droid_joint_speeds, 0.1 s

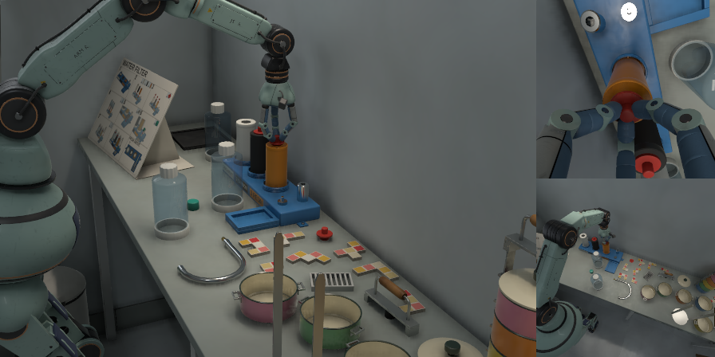R joints 4 39 70 1 62 -140, 604 -43 189, 3 1 -100, -71 70 -1, 9, tips 0 -12 146, 13 8 146, -9 5 146. Torso joints 287. Base. Camera -88 -1579 777, 37 85 -39, 92 -39 1

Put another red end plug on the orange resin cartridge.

[0.00, 0.07, 0.04, 0.00, -0.11, 0.00, 1.00, 0.000, 0.000, 0.000, 0.000, 0.000, 0.000, 0.000, 0.000, 0.000, -0.001, 0.000, 0.000, 0.00]
